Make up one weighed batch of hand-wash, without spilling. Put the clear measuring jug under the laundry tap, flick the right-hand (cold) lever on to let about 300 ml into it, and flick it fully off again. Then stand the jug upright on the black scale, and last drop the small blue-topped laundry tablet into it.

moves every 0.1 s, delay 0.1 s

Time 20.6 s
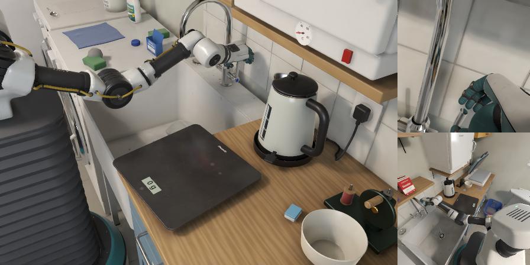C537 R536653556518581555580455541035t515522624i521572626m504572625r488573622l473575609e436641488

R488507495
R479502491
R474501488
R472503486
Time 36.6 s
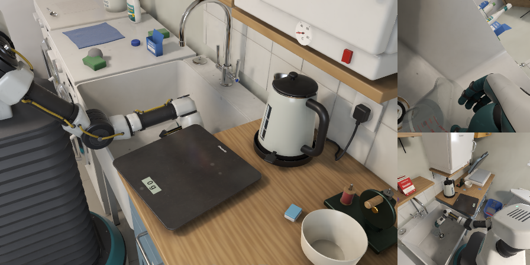C537 R487720536509593536463469588034t515522624i521571625m504572625r488572621l473574609e423665470

R499524499
R498523499499500501500
R499519500
R499510500
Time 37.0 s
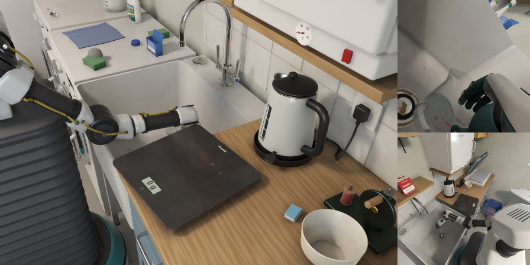C537 R487731536508593536464469588034t515522624i521571625m504572625r488572621l473574609e427661471

R499503500
hold
Rt500504500i500495500m500495500r500495500l500495500
hold
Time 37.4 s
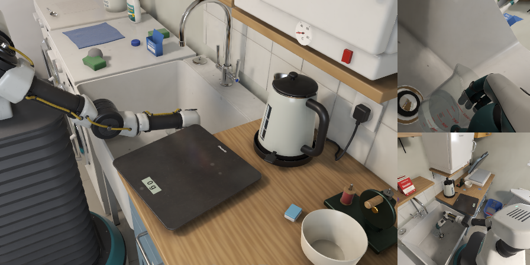C537 R487734536508593535464470588034t515522624i521571625m504572625r488572621l473574609e430658473

Rt500504500i500495500m500495500r500495500l500495500
Rt500503500i500495500m500495500r500495500l500495500
Rt500503500i500495500m500495500r500495500l500495500
Rt500503500i500494500m500495500r500495500l500495500
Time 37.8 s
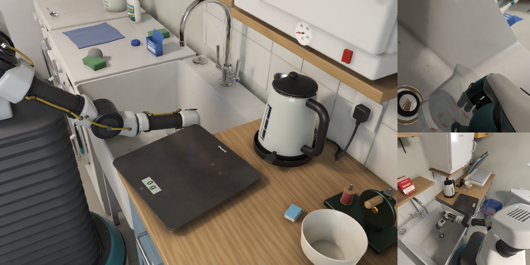C537 R487734536508593535464470588022t515527624i521564626m504565625r488565622l473567609e430658473

Rt500504500i500494500m500495500r500495500l500501500
Rt500504500i500494500m500495500r500495500l500501500
Rt500504500i500494500m500495500r500495500
Rt500504500i500499499m500495499r500495500
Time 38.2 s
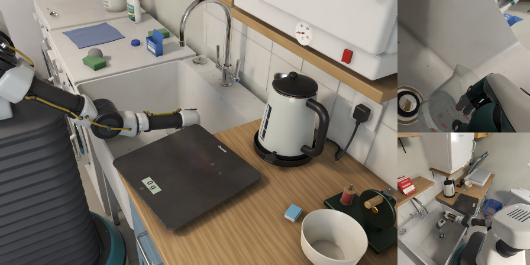C537 R487734536508593535464470588013t515531624i521558626m504559625r488559622l473566609e430658473

Rt500504500m500495500r500495500
Rt500504500m500495500r500499500
Rt500504500m500496500r500500499
Rt500504500i500501500m500500499
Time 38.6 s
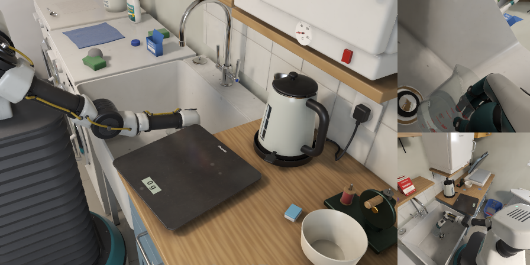C537 R487734536508593535464470588005t515535624i521557625m504553626r488556622l473567609e430658473

Rt500501500m500499499
Rt501510496i499495498m500495498r500498499l500499500
Rt502521491i499488496m500491497r500497499
Rt503529486i499484494m500489495r500495498l500498500
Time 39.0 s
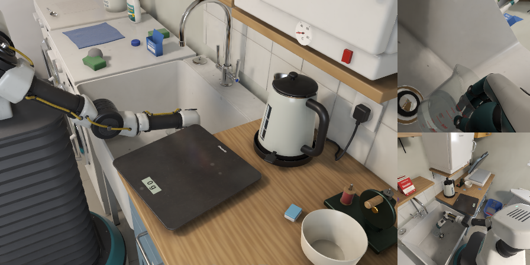C537 R487734536508593535464470588002t516538624i521557625m504553626r488557622l473566609e430658473

Ri499486494m501489494
Ri499486494l500498500
Rm501489494
Rl500498500
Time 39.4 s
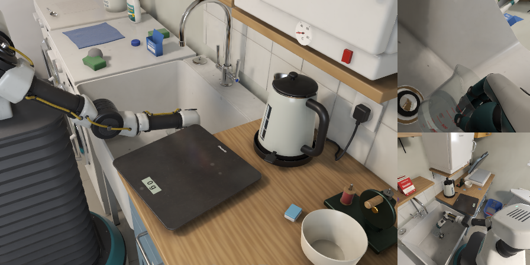C537 R487734536508593535464470588000t516540623i521555624m505552626r487556621l472565609e430658473

hold
hold
R499489500501501500500
R498481500
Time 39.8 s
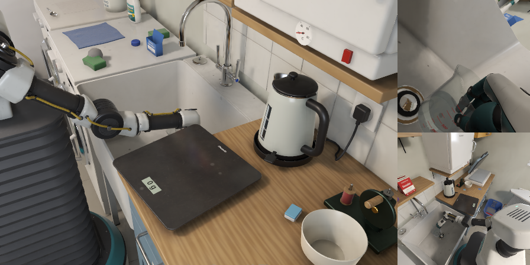C537 R487734536508593535464470588000t516540623i521555625m502552625r487555621l472563609e429659472

R497475500502499500500
R494474502502497500500t501528486i499485493r501497499l500498499
R491476504502494501500
R487482505501492501500
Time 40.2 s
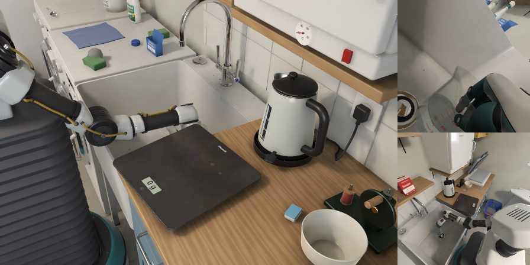C537 R486727536507593536463469587000t516540623i521556625m502551625r487555621l472563609e425664470

R486487506501491500500
R487493505501492500500
R492495503
hold
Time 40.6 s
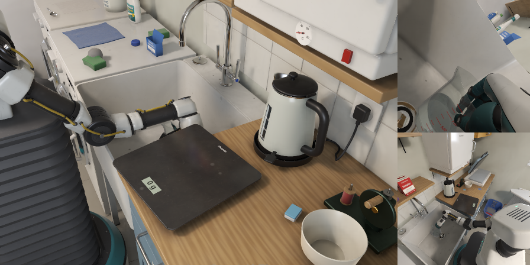C537 R481722538503593537453468583000t516540623i520556624m502551625r488554621l472563609e424664472

Rt500527487m503489494
R499497500502500500500
hold
hold
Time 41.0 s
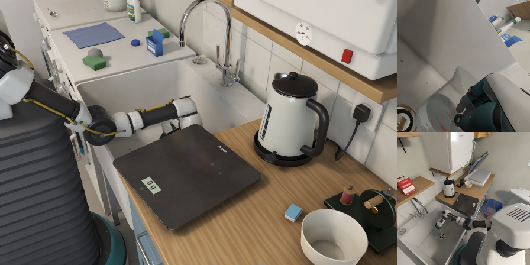C537 R480722538502593538453468582000t516540623i520556624m504551625r488554621l472563609e424664472

hold
R499495500
R499488500e501491500
R499480500e502480500
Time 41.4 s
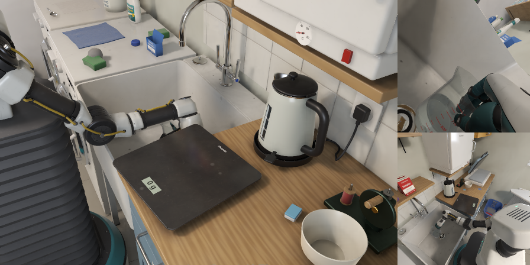C537 R481722538502592538453467582000t516540623i520556624m505551625r488554621l472563609e424664472

R499471501e502471501
R498468500e501471500
R498471500e501472500
R498474500e502472500
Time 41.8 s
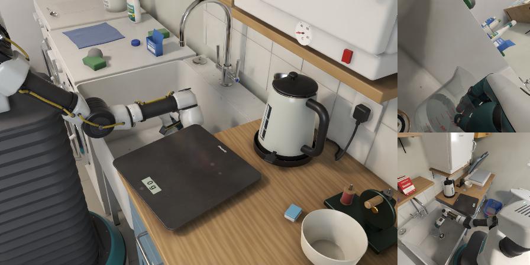C537 R481711538502592538452467582000t516540623i520556624m505552625r488554621l472563609e424653472

R499476500e503471501
R499475500e503471500
R499476500e503471500
R498476500e502472500
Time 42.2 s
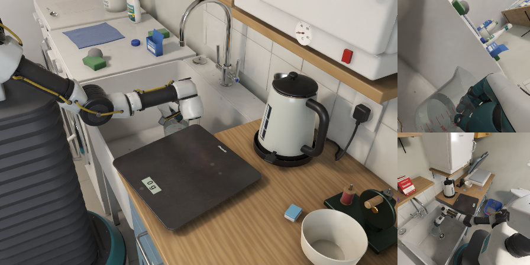C537 R481704538502592538452467582000t516540623i520556624m505551625r488554621l472563609e424644472

R498477500e503472501
R498482499t499527487r500498500l500499500e505470501
Re506477502
hold
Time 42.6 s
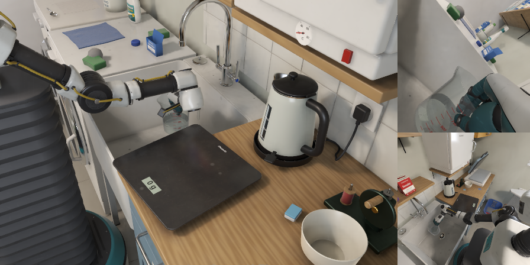C537 R481695538502592538452467582000t516540623i520556624m505552625r488555621l472563609e426630473

R498498500
Rt498527487r500496499
hold
hold
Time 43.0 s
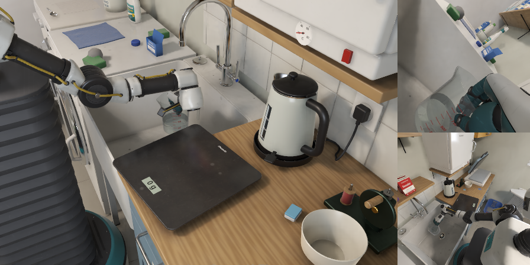C537 R481696538502592538453467582000t516540623i520556624m505552626r487554622l472563609e426631473

R500485496501503500500
R502473491501507500500
R504462485501512500500
R503457482501514500500
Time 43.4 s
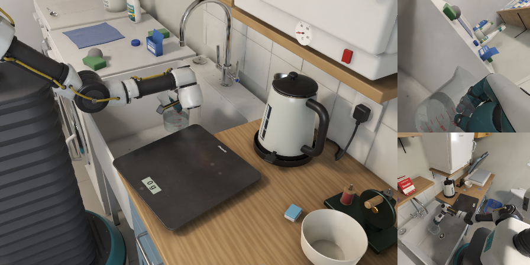C537 R481691537504592538456467584000t516540623i520556624m505551626r487554622l472563609e422635470

R504452480501516500500
R504450478501517500500
R504451477501518500500
R503454476501518500500r501495498
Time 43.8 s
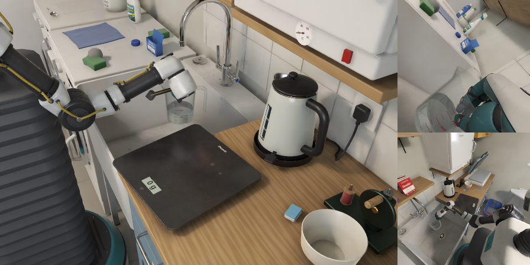C537 R484672527513592536478467592000t516540623i520556624m505551626r487554622l472563609e412645459

R502457477501518500500
R501460476501518500500
R500463476501518500500
R500466475501519499500
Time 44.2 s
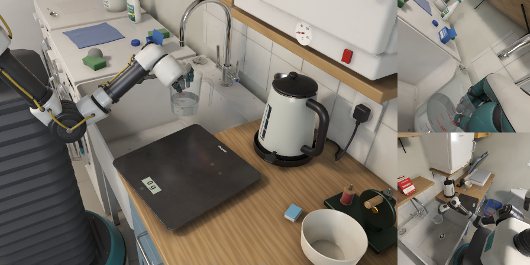C537 R485658519520592532499467594000t516540623i520556624m505551625r487554622l472563609e409647453

R500468475500519499500
R500469476500518500500
R500469476500518500500
R499470476501518500500t497526487
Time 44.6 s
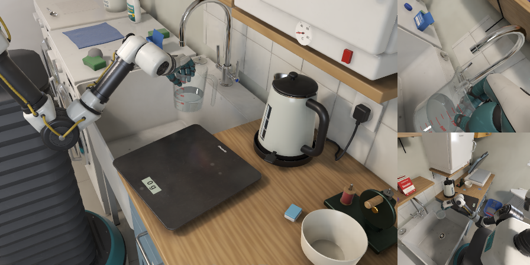C537 R486646508528592526523467592000t516540623i520556624m505551625r487554622l472563609e406649448

R499471475501519499500
R499471475500519499500
R499473475500518499500
R499475475500518499500
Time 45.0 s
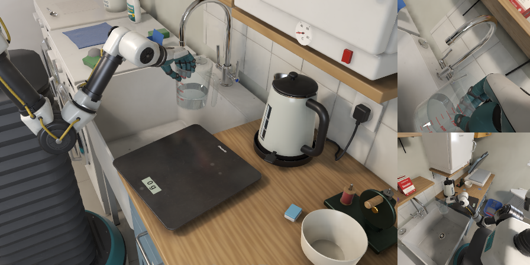C537 R486636498533592519545467583000t516540623i520556624m505551625r487554622l472563609e405649445

R500478474500518499500
R499481474500518500500
R499484475500518500500
R499487476500518499500
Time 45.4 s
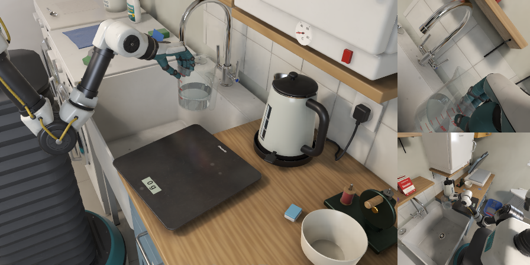C537 R487628487536593510564467569000t516540623i520556624m505551625r487554622l472563609e406649444

R499489476500517499500
R499492476499517499500
R499494475499517499500
R499497476500517499500
